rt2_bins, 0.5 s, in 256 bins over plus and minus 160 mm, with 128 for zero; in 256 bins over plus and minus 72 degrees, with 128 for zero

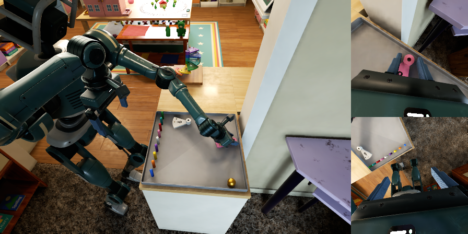R 332 -120 390, 0 0 -100, 0 -100 0, 110. L 700 188 34, 55 43 -71, 61 -79 0, 41. Base. Camera 658 -411 801, -27 62 -74, 94 35 -4

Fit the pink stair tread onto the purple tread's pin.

0 128 128 128 128 128 128 0 130 129 125 128 128 128 252 128 128 128
